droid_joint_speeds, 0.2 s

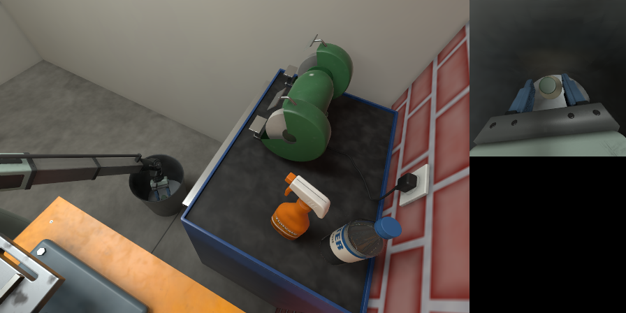R joints 22 45 201 204 -37 -67 -45, 556 -330 192, -43 -43 -79, -71 71 0, 54. Camera 268 -871 1488, 49 20 -85, 46 -89 6

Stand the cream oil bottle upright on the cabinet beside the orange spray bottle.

[0.00, 0.00, 0.000, 0.000, 0.00, 0.00, 0.00, 0.85]
